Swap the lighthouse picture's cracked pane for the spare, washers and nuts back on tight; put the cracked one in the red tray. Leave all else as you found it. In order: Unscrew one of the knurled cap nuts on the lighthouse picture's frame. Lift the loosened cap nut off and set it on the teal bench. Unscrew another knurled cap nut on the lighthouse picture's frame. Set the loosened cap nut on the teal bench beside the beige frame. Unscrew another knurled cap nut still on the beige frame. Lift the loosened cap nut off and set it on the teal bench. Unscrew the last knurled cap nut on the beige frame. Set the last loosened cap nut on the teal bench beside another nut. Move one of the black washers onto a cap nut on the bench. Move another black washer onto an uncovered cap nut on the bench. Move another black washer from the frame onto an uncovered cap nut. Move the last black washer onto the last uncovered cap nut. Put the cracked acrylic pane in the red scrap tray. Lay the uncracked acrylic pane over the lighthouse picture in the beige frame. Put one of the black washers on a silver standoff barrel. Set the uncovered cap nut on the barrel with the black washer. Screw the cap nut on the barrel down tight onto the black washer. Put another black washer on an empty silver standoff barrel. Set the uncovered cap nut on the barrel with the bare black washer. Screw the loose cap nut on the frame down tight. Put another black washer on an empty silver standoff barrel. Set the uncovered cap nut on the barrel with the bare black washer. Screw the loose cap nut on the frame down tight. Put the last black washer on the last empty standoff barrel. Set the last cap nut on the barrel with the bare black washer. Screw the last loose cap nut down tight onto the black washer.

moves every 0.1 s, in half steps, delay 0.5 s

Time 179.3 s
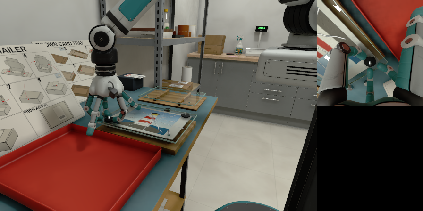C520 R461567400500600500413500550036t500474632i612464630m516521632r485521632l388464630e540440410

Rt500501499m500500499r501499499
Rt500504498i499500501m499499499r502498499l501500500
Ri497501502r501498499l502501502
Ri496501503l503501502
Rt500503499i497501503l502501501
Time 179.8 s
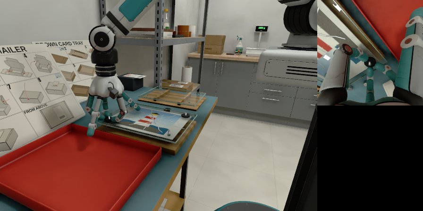C520 R461567400500600500413500549025t500478632i612464630m512516632r488516632l389464631e540440410

R503500501i494502505
R503492501
R503482501498502501500i497501502
R504468500498506501500
R504456503500508500500t500504498i498501501m498497498r501497498l498499499
R500440509501510502500i496501503r502496498l499499499
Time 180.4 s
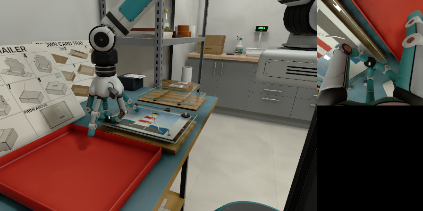C520 R461567400500600500413500549024t500479632i608465633m511516632r489516632l392465634e540440410

R495434522500510500500t500505498i494502504m498496498
R484452557500510500500t500506496i494502504m497496497r502495497l502500501
R473478589500510500500m497495497r503495497l504502503
R468494603500510500500t500507495i495502503r503494496l506502504
R468498603500510500500i495501503l506502504
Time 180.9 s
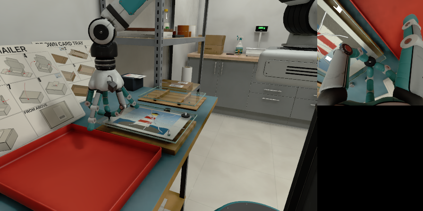C520 R461561401501600500415500553024t500479632i603467637m511516632r488516632l397467638e542437410

R469502600500510500500i496501502l505502503
R473512589500510500500i497501502l505502503
R484532557501510502500
R496542524501508502500i498501501l504501502
R501526506i499500500
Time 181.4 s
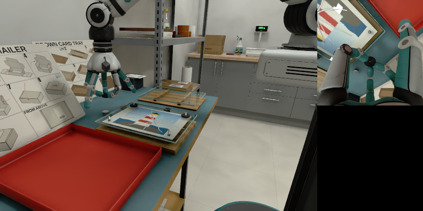C520 R455552418500600500420500561024t500479633i596469642m511516632r489516632l399467639e542435418

R503506501501502502500
Ri499500500r503494497l503501501
hold
R502504499
R502524499
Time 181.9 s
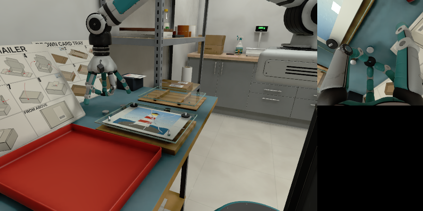C520 R449558437501600500426501568024t500479633i591470645m511516632r489516632l406470643e537445427

R503546501
R503552501
R503546501
R503534501
R503522501500500500500t500505497m497496497r502495497l501500500
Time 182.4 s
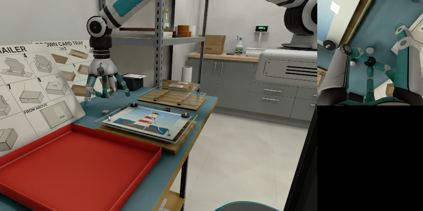C520 R449560437500600500427500568024t500479633i589471645m511516632r489516633l410471645e537445427

R503510501t500501499m499499499r501499499l501500500
R503502501500498500500t500499500m500501500r500501500l499500500
Rm501501500r499501500l499500500
Rt500499500
Rt500497500i507498497m502503500r497503500l494498497
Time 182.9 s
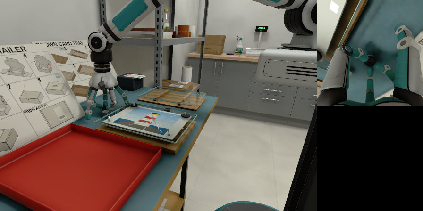C520 R449572437500600500427500568024t500479633i589471645m511516632r489516633l410471645e534453428

Rt500494500i513496492m504505500r496505500l487496492
Rt500494500i513496492m504506500r496506500l485495491
R503494501i513496491r497504500l486495490
R503486501i511497492l490497492
R503474501i509497493l493498494
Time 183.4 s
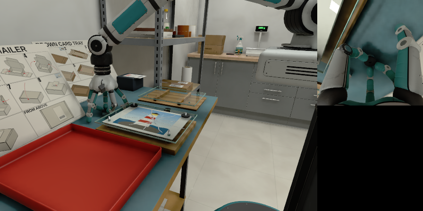C520 R449574437501600500426500568026t500479633i589471645m512516632r488517633l410471645e533455428

R503464501
R504452500i503499497l497499498
R504432500
R515420499
R545428496
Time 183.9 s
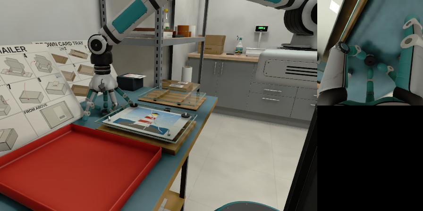C520 R449573437501600500426500568040t500472633i607465634m516522632r484522633l392465634e534454428

R577450493500512500500l499500499
R603474491500536500500
R609498491500560500500l498499498
R590518493499576498500
R563524496499572498500
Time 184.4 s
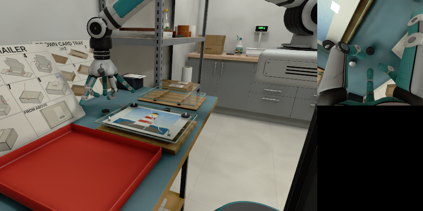C520 R450558437500600500426500568040t500472633i612464629m516523632r484523633l388464630e538444427

R530514498499540498500
hold
R503496501500500500500
hold
hold
